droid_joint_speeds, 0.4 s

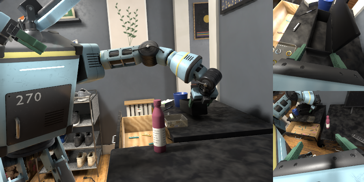R joints 101 39 -28 138 -81 87 29, 331 -82 1230, 28 74 -61, 94 -35 0, 110. L joints -55 142 32 49 -80 95 137, 497 602 932, -51 52 -68, 71 71 0, 80. Torso joints 436. Camera 954 -360 1178, -67 73 -15, 75 66 -7

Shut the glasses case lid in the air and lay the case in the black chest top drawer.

[0.00, 0.00, 0.00, 0.00, 0.00, 0.00, 0.00, 0.00, -0.18, 0.09, 0.02, -0.19, 0.05, -0.07, -0.02, 0.00, 0.000]
